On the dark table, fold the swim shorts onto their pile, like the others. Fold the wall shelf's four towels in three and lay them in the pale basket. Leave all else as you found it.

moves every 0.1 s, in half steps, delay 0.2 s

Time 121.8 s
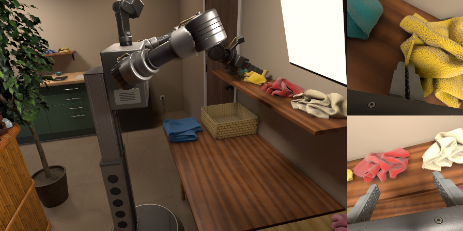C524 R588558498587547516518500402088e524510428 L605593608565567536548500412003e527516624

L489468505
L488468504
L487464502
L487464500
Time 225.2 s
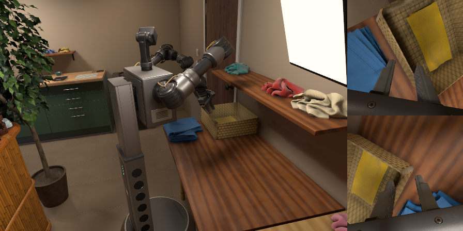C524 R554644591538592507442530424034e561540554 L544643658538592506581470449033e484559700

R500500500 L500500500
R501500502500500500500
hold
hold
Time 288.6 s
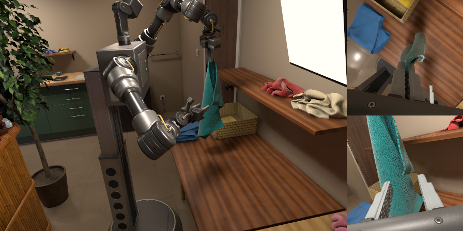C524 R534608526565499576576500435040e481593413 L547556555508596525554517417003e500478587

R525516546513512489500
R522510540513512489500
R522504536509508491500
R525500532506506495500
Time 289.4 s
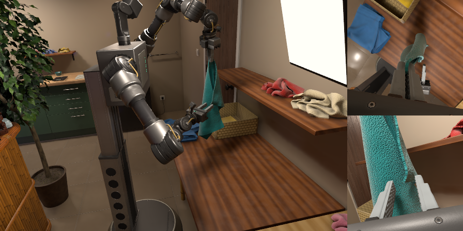C524 R544613543572481567568500427034e488614436 L547556555508596525554517417003e500478587

R526488521
R524486517500500500497e526490516
R516490510
R507496505
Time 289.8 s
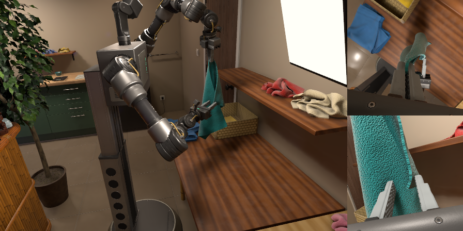C524 R549612548572481567568500427034e492614441 L547556555508596525554517417003e500478587

hold
hold
hold
hold
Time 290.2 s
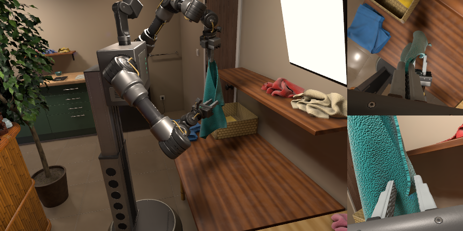C524 R552611549572481567568500427031e494613442 L547556555508596525554517417003e500479587

R500500500500500500503
hold
hold
R500500500500500500497
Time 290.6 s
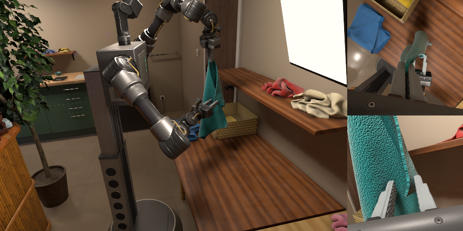C524 R552611549572481567568500427031e494613442 L547556555508596525554517417003e500478587

hold
hold
R500498500500500500490
hold
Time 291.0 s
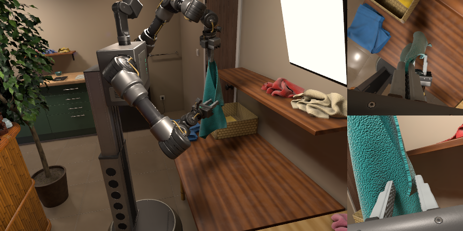C524 R552611549572481567568500427033e494613442 L547556555508596525554517417003e500478587

R501500502500500500507
R505502502
R508504503
R511504504500500500495
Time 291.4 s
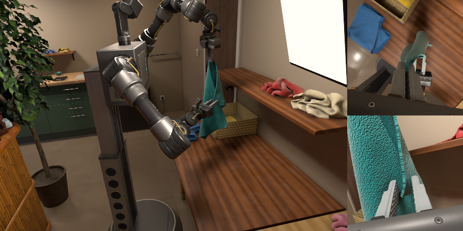C524 R552611549572481567568500427027e494613442 L547556555508596525554517417003e500478587

R509502505500500500490
R508502503500500500490
R505502502500500500497
R505502502500500500490
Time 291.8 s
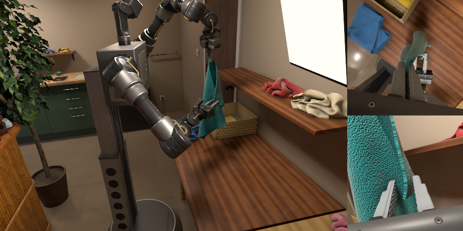C524 R554612550572481567568500427020e495613443 L547556555508596525554517417003e500478587

hold
R501500502500500500510
hold
hold
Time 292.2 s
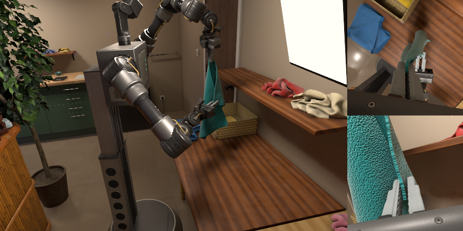C524 R555612550572481567568500427010e496613444 L547556555508596525554517417003e500478587

R500500500500500500490
hold
hold
hold
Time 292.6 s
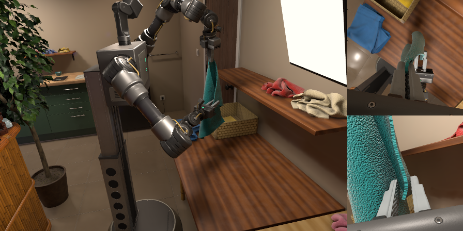C524 R555612550572481567568500427020e496613444 L547556555508596525554517417003e500478587

R500500500500500500495
R500500500500500500495
hold
hold
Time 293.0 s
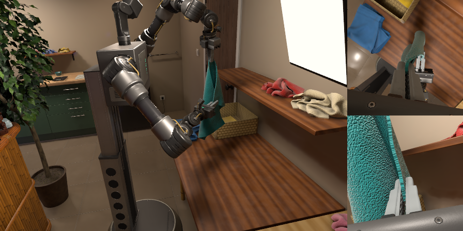C524 R555612550572481567568500427004e496613444 L547556555508596525554517417003e500478587

hold
hold
hold
hold
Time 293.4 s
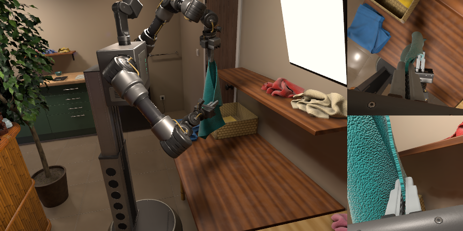C524 R555612550572481567568500427004e496613444 L547556555508596525554517417003e500478587

hold
hold
hold
hold
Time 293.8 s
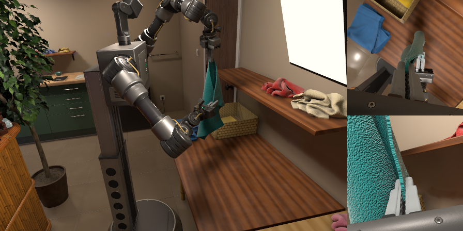C524 R555612550572481567568500427004e496613444 L547556555508596525554517417003e500478587

hold
hold
hold
hold
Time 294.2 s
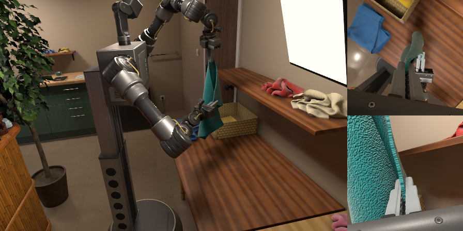C524 R555612550572481567568500427004e496613444 L547556555508596525554517417003e500478587

hold
hold
hold
hold
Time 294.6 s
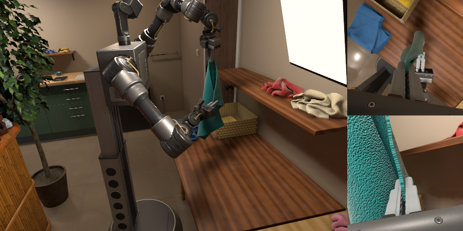C524 R555612550572481567568500427004e496613444 L547556555508596525554517417003e500478587

hold
hold
hold
hold
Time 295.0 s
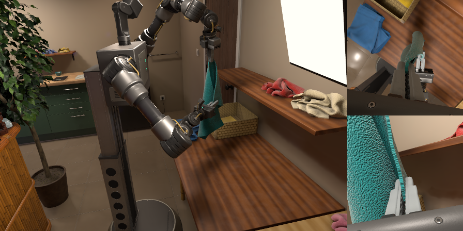C524 R555612550572481567568500427004e496613444 L547556555508596525554517417003e500478587

hold
hold
hold
hold
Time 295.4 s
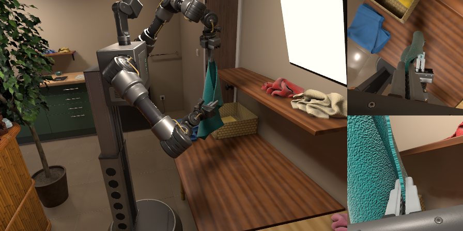C524 R555612550572481567568500427004e496613444 L547556555508596525554517417003e500478587

hold
hold
hold
hold
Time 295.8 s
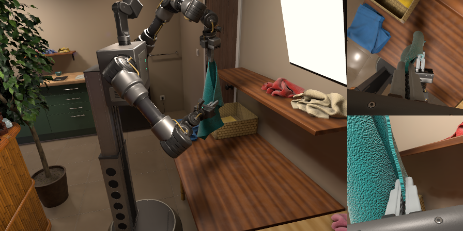C524 R555612550572481567568500427004e496613444 L547556555508596525554517417003e500478587

hold
hold
hold
hold
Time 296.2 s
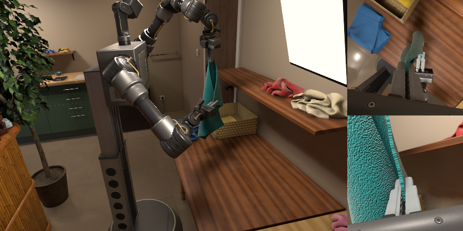C524 R555612550572481567568500427004e496613444 L547556555508596525554517417003e500478587

hold
hold
hold
hold
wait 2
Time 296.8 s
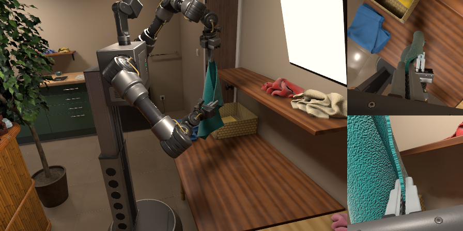C524 R555612550572481567568500427004e496613444 L547556555508596525554517417003e500478587

hold
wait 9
R503500483490494503500 L504506509496512497500
R506502463482488504500 L510512515495526494500
R512500452479484506500 L512516521492534493500
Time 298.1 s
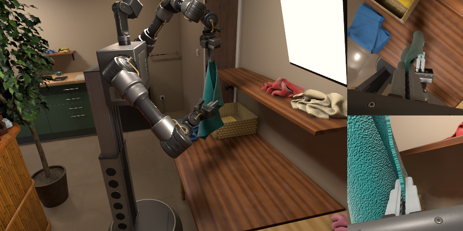C524 R555612550572481567568500427004e496613444 L547556555508597525553517417003e500478587

R511502454478484509500 L513516518492536493500
R512500456477484507500 L512516516492536493500
R511498459477484507500 L511516517492536493500
R511498459477484507500 L510516515493536495500
